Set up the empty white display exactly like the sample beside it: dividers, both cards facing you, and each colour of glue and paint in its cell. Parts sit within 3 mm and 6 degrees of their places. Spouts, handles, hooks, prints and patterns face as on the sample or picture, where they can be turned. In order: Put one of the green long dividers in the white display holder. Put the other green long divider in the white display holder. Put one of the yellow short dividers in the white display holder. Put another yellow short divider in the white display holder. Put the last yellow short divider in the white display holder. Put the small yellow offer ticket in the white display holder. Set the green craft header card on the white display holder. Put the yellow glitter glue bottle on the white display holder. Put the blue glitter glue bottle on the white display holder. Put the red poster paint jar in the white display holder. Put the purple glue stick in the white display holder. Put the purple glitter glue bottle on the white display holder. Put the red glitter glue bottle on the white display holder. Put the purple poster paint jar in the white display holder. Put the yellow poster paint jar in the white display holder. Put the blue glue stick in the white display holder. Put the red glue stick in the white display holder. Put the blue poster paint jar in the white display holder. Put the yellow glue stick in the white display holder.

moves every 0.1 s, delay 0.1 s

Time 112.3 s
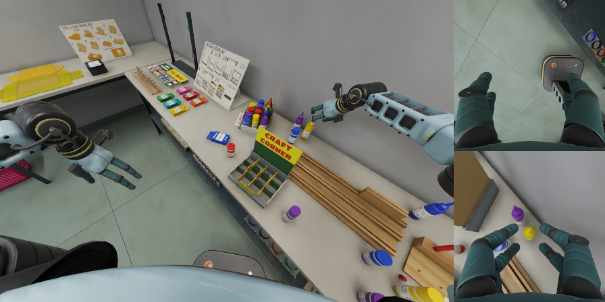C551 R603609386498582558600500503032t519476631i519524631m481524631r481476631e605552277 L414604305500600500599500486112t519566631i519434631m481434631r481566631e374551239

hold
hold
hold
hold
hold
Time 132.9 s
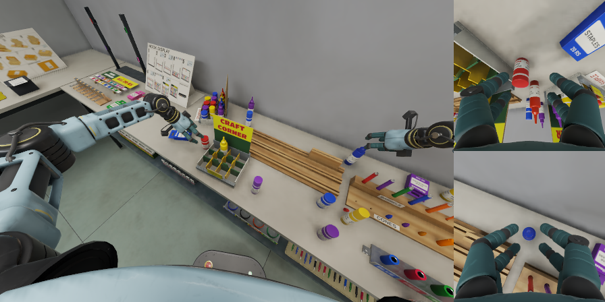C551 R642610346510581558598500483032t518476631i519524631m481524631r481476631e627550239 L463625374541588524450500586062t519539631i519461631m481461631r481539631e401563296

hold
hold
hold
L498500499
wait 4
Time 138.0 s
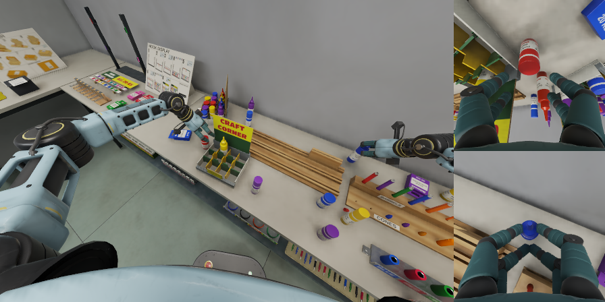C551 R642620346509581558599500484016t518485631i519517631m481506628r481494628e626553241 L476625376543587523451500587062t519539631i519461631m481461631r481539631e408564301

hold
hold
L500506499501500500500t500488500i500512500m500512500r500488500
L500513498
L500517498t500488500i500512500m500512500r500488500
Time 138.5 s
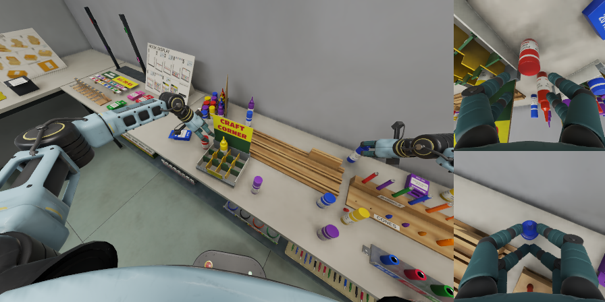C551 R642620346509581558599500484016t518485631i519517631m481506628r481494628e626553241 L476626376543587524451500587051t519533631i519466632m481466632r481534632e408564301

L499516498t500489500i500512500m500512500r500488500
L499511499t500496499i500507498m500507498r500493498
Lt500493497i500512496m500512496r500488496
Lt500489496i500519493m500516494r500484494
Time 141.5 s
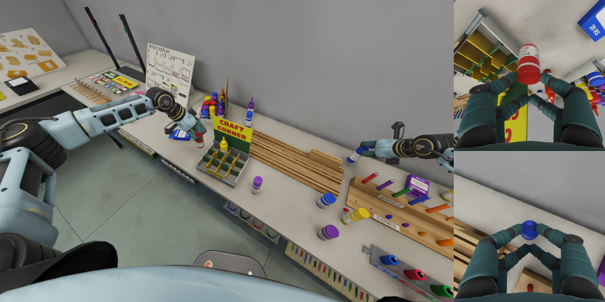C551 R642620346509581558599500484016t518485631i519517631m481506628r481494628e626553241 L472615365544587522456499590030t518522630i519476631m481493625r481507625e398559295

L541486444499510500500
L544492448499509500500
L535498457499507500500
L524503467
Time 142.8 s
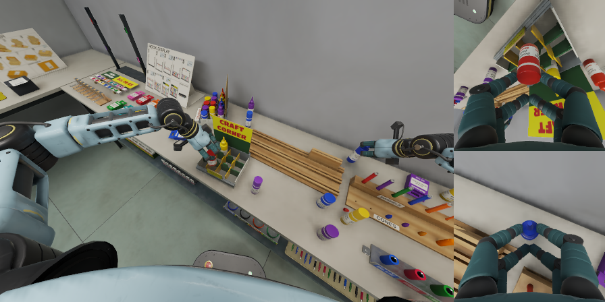C551 R642621346510581558599500484016t518485631i519517631m481506628r481494628e626553242 L488612340546588515469500595030t518522630i519476631m481493625r481507625e396559294

L499517501499501499500e504503503
L499531501
L499540501
L499540500500500500500
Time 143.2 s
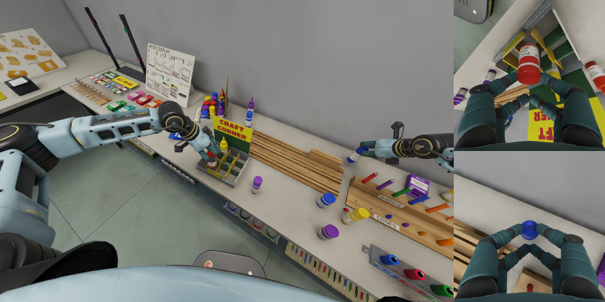C551 R642620346510581558599500484016t518485631i519517631m481506628r481494628e626553242 L488616340546587514469501595030t518522630i519476631m481493625r481507625e397559294

L499534499
L499523499
L499514499
hold
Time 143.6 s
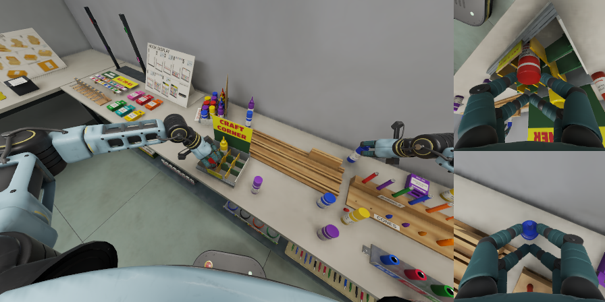C551 R642620346510581558599500484016t518485631i519517631m481506628r481494628e626553241 L488627340547587514469501595030t518522630i519476631m481493625r481507625e398563294

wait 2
L499500499t500491497i499516495m500501500r500499500
Lt500497499i500505499
L499499499t500501500i500499500m500499500r500501500
Lt500503500i500497500m500497500r500503500
Rt500512496i500479490 Lt500505500i500495500m500495500r500505500
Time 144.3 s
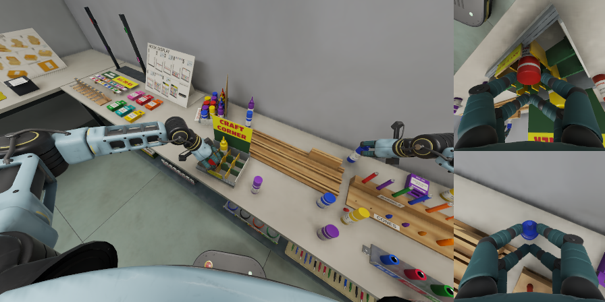C551 R642620346510581558599500484016t518485631i519517631m481506628r481494628e626553242 L488629341546588514469501595033t518524630i519474631m481492626r481508626e398564294

Lt500509501i500492500m500484504r500516504
Lt500505500i500495500m500482504r500518504
Lt500502500i500499500m500484504r500516504
R499497499 L499498499m500490502r500510502
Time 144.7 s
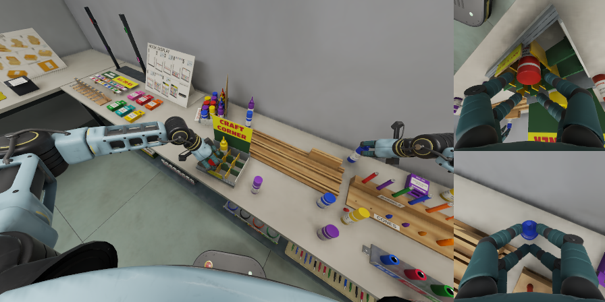C551 R642620346510581558599500484016t518484631i519516630m481506628r481494628e626553241 L488629341546587514469501595047t518531631i519468631m481478629r481522629e398564294

R499491499 L499491499
R496482499e501494498 L497482498m500497501r500503501
R486468499 L485471494500505501500
R473457498500501500500 L470464488500510502500
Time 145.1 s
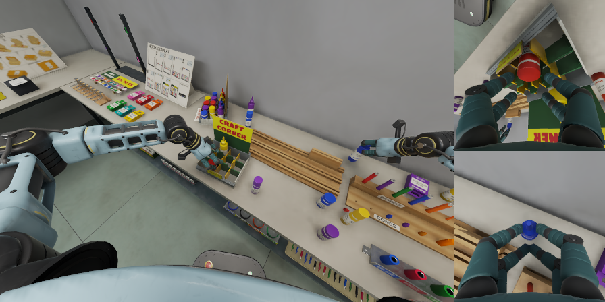C551 R642618346510581558599500484016t518484631i519516630m481506628r481494628e626553241 L488626340546588514469501595045t518531631i519469631m481470631r481530631e398563294

R456455496 L453463482500516502500m500499500r500501500
R443460493500502500500 L441467477499520502500
R434469489500502500500 L434470475499522502500
R429477486 L432473474498523502500
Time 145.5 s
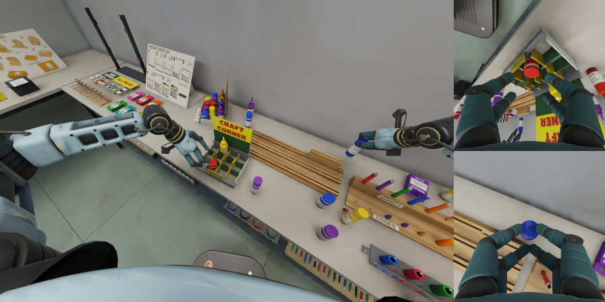C551 R630606345510581558599500483016t518484631i519516630m481506628r481494628e627551238 L475616336546589507484500599045t518531631i519469631m481469631r481531631e390559287

R427484483500502500500 L434475474498522501500
R426488480500502501500 L439478475498521501500
R425491478500502501500e498493508 L451483480498516500500e486494475
R425492477 L464487485499512500500
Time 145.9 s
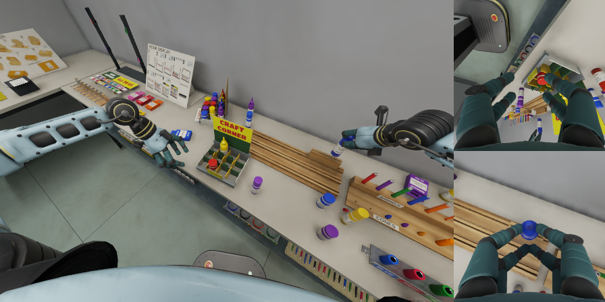C551 R608601341512581558598500481016t518484631i519516630m481506628r481494628e627550236 L456609328545589496506501600045t518531631i519469631m481469631r481531631e381555274

R426492477500502500500 L478492490
R426493477 L487495494
R426493477499502501500
R425493479
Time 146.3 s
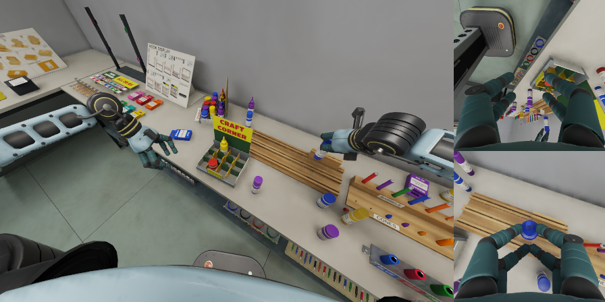C551 R586598334513580558598499478016t518484631i519516630m481506628r481494628e627547241 L448606325545589492513502599045t518531631i519469631m481469631r481531631e379553268

R425493481499502501500e479481550
R424493484
R424492489500502500500
R424492494
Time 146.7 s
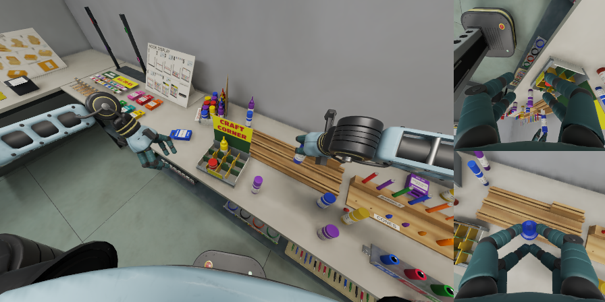C551 R564596329514581557597500476016t518484631i519516630m481506628r481494628e622542255 L448606325544589492514502599045t518531631i519469631m481469631r481531631e378553267

R424492500500502500500
R424492506
R425492513500502501500
R427492520e433492547
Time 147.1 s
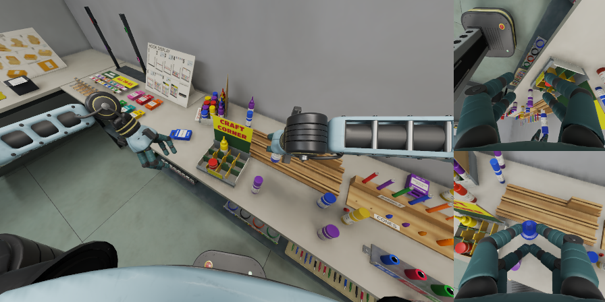C551 R541594329516581557597499474016t518484631i519516630m481506628r481494628e607537274 L448606325544589492514502599045t518531631i519469631m481469631r481531631e379553267

R430493527 L500499498
R433493533501501501500
R438496538501501501500
R445498541501501501500
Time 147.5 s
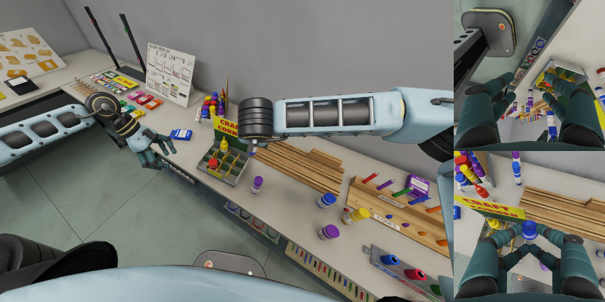C551 R520592337517581556596499472016t518484631i519516630m481506628r481494628e587535287 L448606325545589492514502599045t518531631i519469631m481469631r481531631e379553267

R457502535501501501500
R471506527
R485507516
R494507508
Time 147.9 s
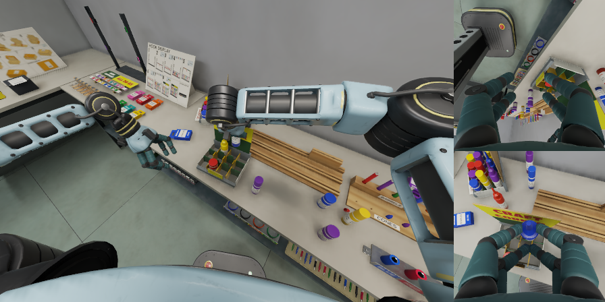C551 R507593347517581556596500471016t518484631i519516630m481506628r481494628e570537292 L448606324545589492514502599045t518531631i519469631m481469631r481531631e379553267

hold
hold
Ri499480491
hold
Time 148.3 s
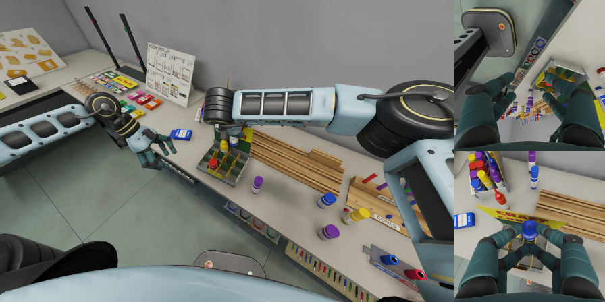C551 R505595349517581556596500471016t518484631i519516630m481506628r481494628e568539293 L448606325545589492514502599045t518531631i519469631m481469631r481531631e379553267

hold
hold
hold
R502499499 L502499499
R503499499
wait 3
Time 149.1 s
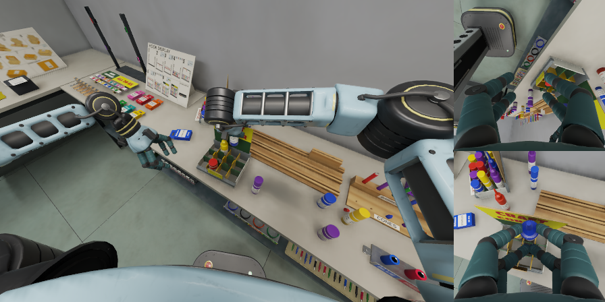C551 R506595349517581556596500471016t518484631i519516630m481506628r481494628e569539293 L448606325545589492514502599045t518531631i519469631m481469631r481531631e379553267

hold
R501506499501499501500
R501514499501498502500
R502527499
R502538499500498502500
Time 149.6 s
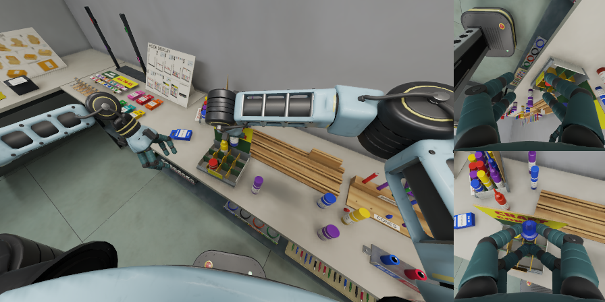C551 R506596349516581557596501472016t518484631i519516630m481506628r481494628e569539293 L448606325545589492514502599045t518531631i519469631m481469631r481531631e379553267

R501547499
R501550499
R500551498
R501549498
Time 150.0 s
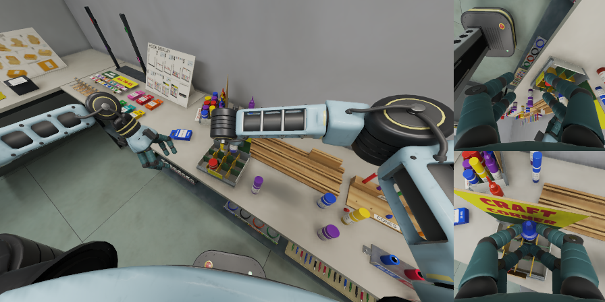C551 R506608350514581557596503473016t518484631i519516630m481506628r481494628e569545294 L448606325545589492514502599045t518531631i519469631m481469631r481531631e379553267

R501540498
R501530498
R501519498
R501512499
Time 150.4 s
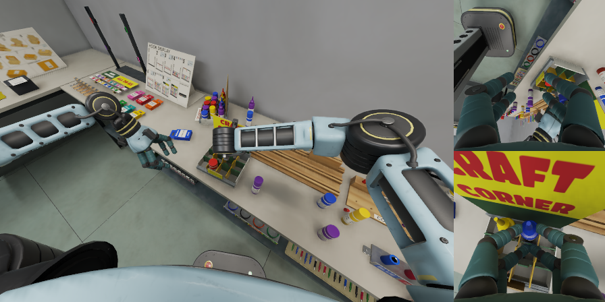C551 R506622350514581557596503473016t518484631i519516630m481506628r481494628e567552294 L448606325545589492514502599045t518531631i519469631m481469631r481531631e379553267

R501506499
hold
hold
R501501499
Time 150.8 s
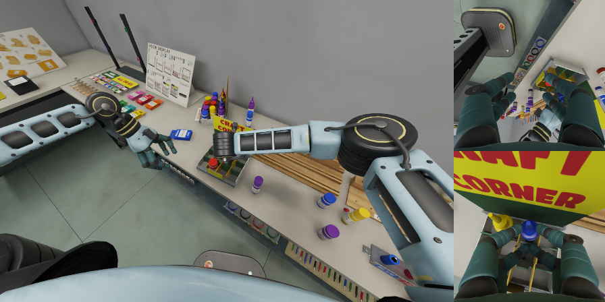C551 R506625350513581557596503474016t518484631i519516630m481506628r481494628e567554295 L448606325545589492514502599045t518531631i519469631m481469631r481531631e379553267

R501501499500500500500i499480492
hold
Rt500510496i499485494m500492496r500508496
Rt500503499i500495498m500497499r500503499
R501500499t500499500i500501500m500501500r500499500
Rt500497500i500503500m500503500r500497500
Rt500495500i500505500m500505500r500495500
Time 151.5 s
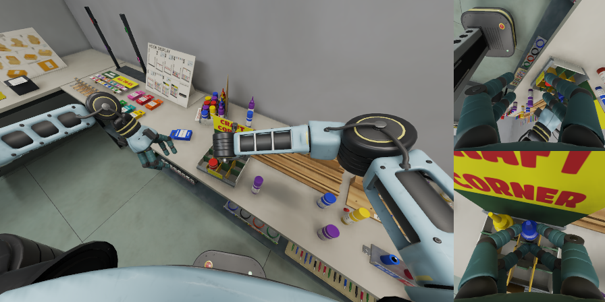C551 R506625350513581558596503474019t518482631i519518630m481507628r481493628e567554295 L448606325545589492514502599045t518531631i519469631m481469631r481531631e379553267

Rt500488500i500513500m500516502r500484502
Rt500491500i500510500m500517502r500483502
Rt500495500i500505500m500514502r500486502
Rm500508501r500492501
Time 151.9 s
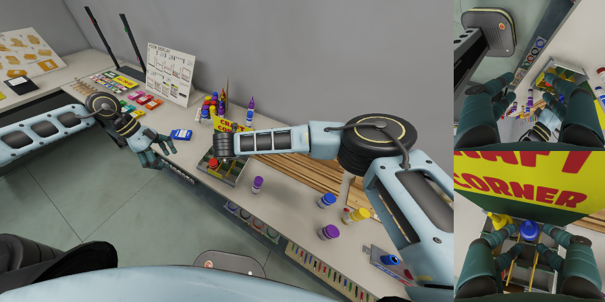C551 R506625349513581557596503474039t518472631i519528631m481521630r481479630e567554294 L448606325545589492514502599045t518531631i519469631m481469631r481531631e379553267

R501498499
R501492499
R501483499r500498500
R503468497500499500500m500501500
